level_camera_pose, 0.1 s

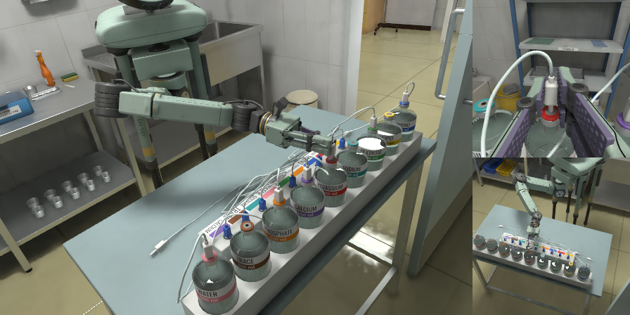R 166 436 717, 79 9 -61, -61 0 -79, 14. Base. Camera 666, -6 53 84, 99 12 0
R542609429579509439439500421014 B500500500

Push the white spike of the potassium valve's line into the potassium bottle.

R542611429579509439439500421000
